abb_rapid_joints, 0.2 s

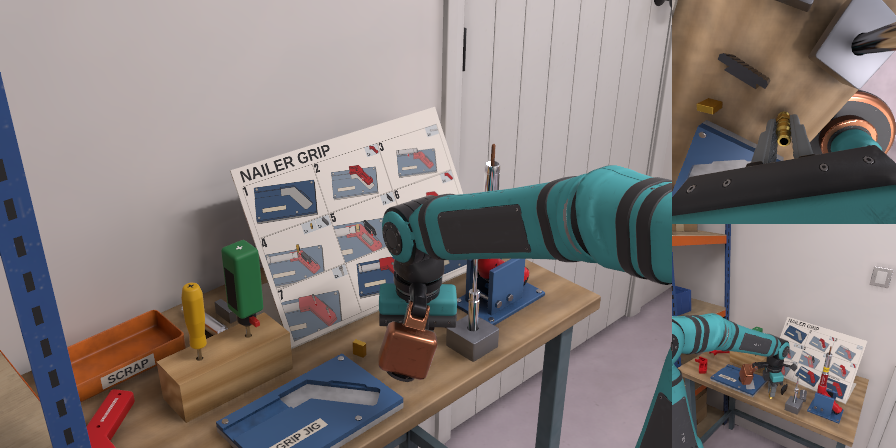R joints -59 -14 131 0 62 -146, 272 352 790, -1 0 -100, 41 -91 -1, 18. Base. Camera -683 -73 1615, 75 44 -49, 48 -87 -4
MoveAbsJ [-58.8,-13.8,131.3,0.4,62.4,-145.7], vmax, fine, tool0;
g_MoveTo 18.2;
Set_base [0.0,0.0,0.0];

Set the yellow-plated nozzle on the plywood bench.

g_MoveTo 0.2;
Set_base [0.0,0.1,0.0];
